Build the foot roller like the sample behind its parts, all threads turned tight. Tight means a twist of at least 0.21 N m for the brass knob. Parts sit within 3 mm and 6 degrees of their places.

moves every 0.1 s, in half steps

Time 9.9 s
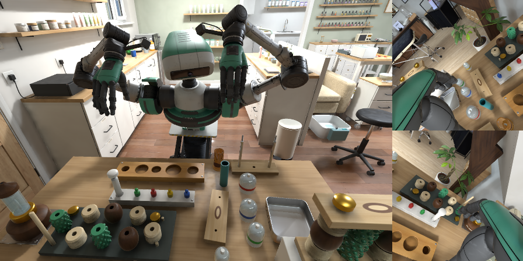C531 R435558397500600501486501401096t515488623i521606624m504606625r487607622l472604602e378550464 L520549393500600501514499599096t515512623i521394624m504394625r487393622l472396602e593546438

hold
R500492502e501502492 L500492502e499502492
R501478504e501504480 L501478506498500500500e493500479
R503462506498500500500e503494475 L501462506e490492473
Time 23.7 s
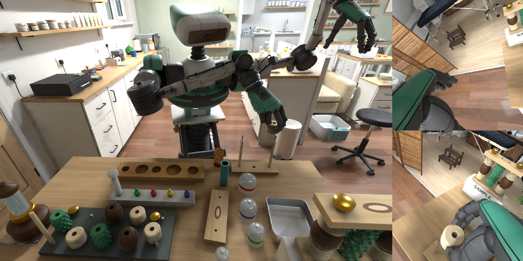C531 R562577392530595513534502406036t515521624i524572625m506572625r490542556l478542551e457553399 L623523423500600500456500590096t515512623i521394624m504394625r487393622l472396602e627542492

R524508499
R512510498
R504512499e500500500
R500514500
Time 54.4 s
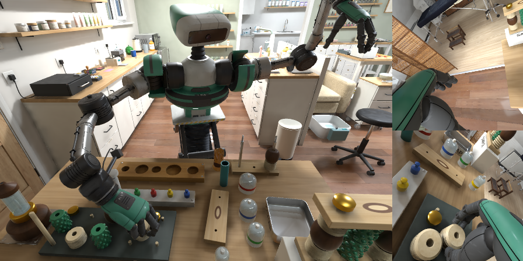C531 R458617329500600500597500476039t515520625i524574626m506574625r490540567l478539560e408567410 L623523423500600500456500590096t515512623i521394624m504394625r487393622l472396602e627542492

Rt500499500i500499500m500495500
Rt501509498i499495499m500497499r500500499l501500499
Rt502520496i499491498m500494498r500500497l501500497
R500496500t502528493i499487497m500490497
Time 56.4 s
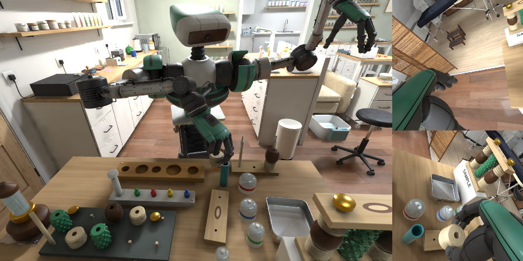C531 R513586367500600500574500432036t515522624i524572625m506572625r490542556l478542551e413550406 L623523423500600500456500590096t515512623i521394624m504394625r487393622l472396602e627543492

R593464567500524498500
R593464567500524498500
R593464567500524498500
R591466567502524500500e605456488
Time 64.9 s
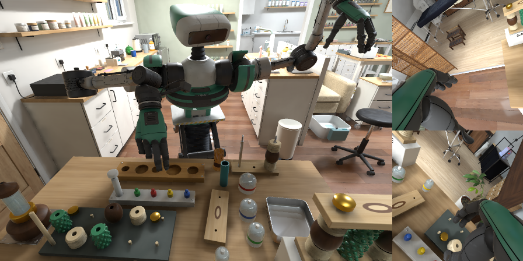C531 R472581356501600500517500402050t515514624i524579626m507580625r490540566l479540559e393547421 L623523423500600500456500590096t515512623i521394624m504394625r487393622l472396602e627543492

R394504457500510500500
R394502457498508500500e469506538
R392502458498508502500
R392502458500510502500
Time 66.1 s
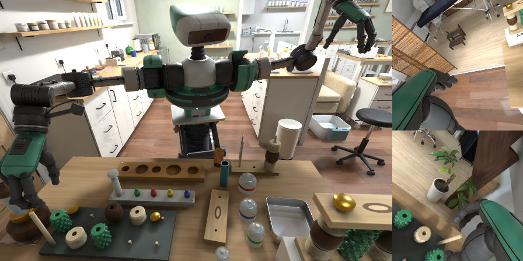C531 R408583331501600500499500400050t515514624i524579626m507580625r490540566l479540559e383551433 L623523423500600500456500590096t515512623i521394624m504394625r487393622l472396602e627543492

R451502480
R468500488498502502500
R485498496498502502500
hold
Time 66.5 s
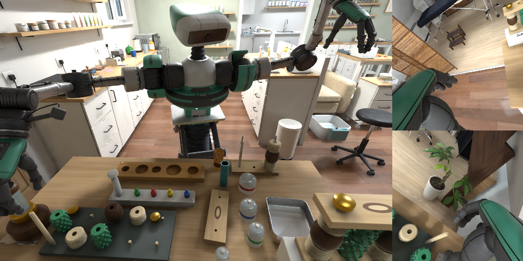C531 R399583327500600500497500400050t515514624i524579626m507580625r490540566l479540559e384551432 L623523423500600500456500590096t515512623i521394624m504394625r487393622l472396602e627543492

hold
R502500500
hold
hold
R502500500
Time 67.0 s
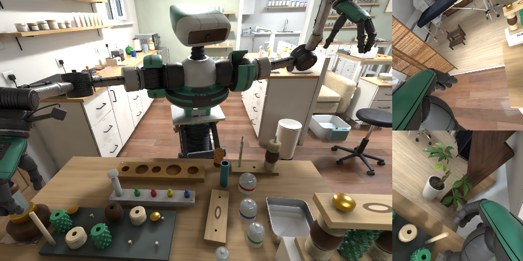C531 R399583327500600500496500400050t515514624i524579626m507580625r490540566l479540559e384551432 L623523423500600500456500590096t515512623i521394624m504394625r487393622l472396602e627543492

hold
hold
hold
R501518490500500498500t500506500i500494500m500494500
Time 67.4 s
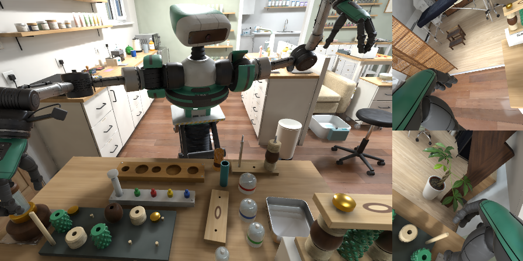C531 R399583327500600500496500400050t515515624i524579626m507579625r490540566l479540559e384551432 L623523423500600500456500590096t515512623i521394624m504394625r487393622l472396602e627543492

R502538484498500498500t500511500i500488500m500489500
R502550484t500512500i500488500m500488500
R501544490t500507499i499497499m500497499
R499536496t500499500i500497500m500498500
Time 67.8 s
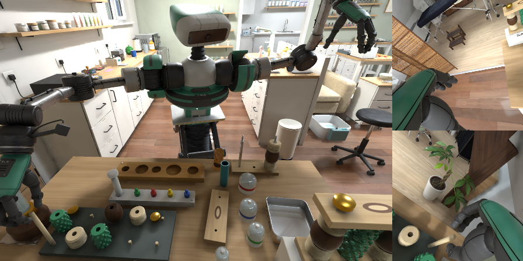C531 R400593324501600499496499400028t515526624i524568625m507569625r490540566l479540559e385553431 L623523423500600500456500590096t515512623i521394624m504394625r487393622l472396602e627543492

R500526500t500500499i500498500m500499500
Rt501510498i499493499m500493499r500500499l500500499
Rt500501500i500499500m500498500r500500501l500500501
R500500500t500503500i500498500m500498500r500499500l500499500
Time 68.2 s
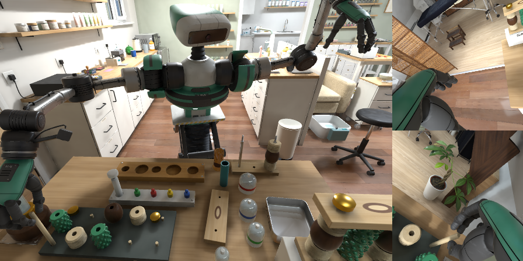C531 R400595324500600499496499400020t515529623i523564625m507565625r490540566l479539559e385554431 L623523423500600500456500590096t515512623i521394624m504394625r487393622l472396602e627543492

Rt499497501i500503500m500502500r500500501l500500501
Rt500500501i500498500m500498500
Rt500503500i500496500m500496500
Rt500504500i500496500
Rt500505500i500495500m500495500
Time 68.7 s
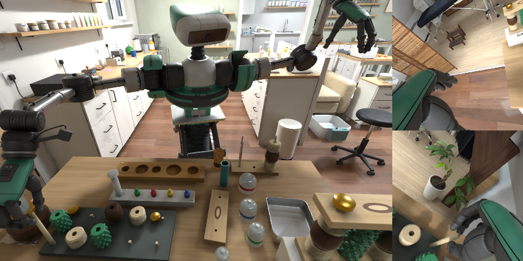C531 R400595324500600499496499400016t515531624i524561625m507562625r490540567l478539560e385554431 L623523423500600500456500590096t515512623i521394624m504394625r487393622l472396602e627543492

Ri500495500m500495500
Rt500504500i500495500m500495500
Rt500504500i500495500m500495500
Rt500504500i500495500m500495500
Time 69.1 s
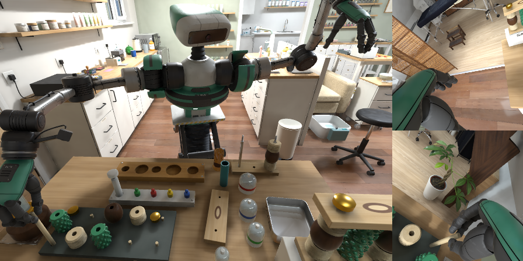C531 R400595324500600499496499400007t515535624i524556625m507557625r490540567l478539560e385554431 L623523423500600500456500590096t515512623i521394624m504394625r487393622l472396602e627543492

Rt500502500i500495500m500498500
Rt500503499i500499499m500499499r500500499
Rt500508497i499498498m499497498r500500497l501500498
Rt500506498i499500499m499497498
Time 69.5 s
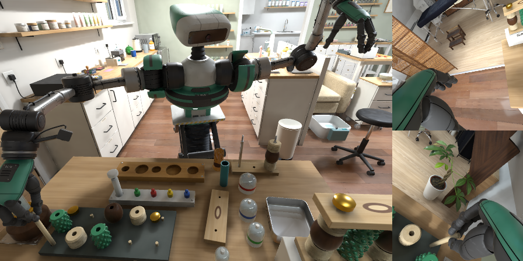C531 R400595324500600499496499400003t515536624i524553625m507556625r490540566l478539560e385554431 L623523423500600500456500590096t515512623i521394624m504394625r487393622l472396602e627543492

Ri499498500m500496499r500500497l501500497
Rr500500497
R500498502i500497499r500500497l500500498
R500490500t500505499r500500497l500500498
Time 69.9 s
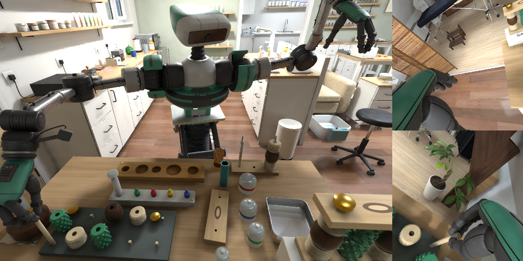C531 R400595324500600499496499400002t515537624i523553625m507555626r490540562l479540556e385554431 L623523423500600500456500590096t515512623i521394624m504394625r487393622l472396602e627543492

R498482500
R500474500r500501498l500501498
R500474502
R500478500
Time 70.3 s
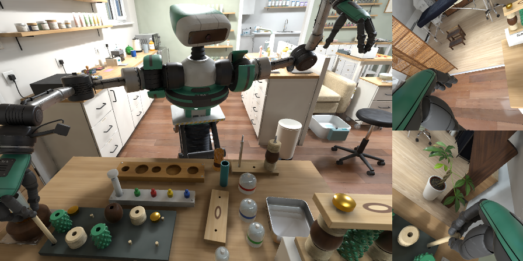C531 R400591324500600499496499400002t515537624i524552625m507555626r490541559l478540554e385553431 L623523423500600500456500590096t515512623i521394624m504394625r487393622l472396602e627543492

R500486500
hold
R500498500
hold
Rt500506498i500499500m499496498r500501499
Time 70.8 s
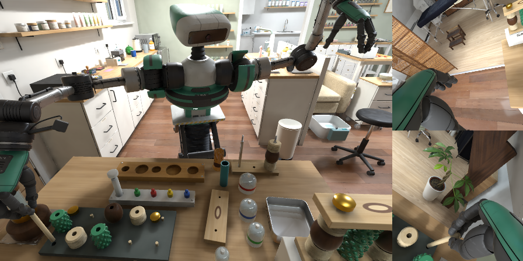C531 R400589324500600499496499400002t515537624i524552625m507555626r490541559l478541554e385553431 L623523423500600500456500590096t515512623i521394624m504394625r487393622l472396602e627543492

hold
hold
hold
R498498502
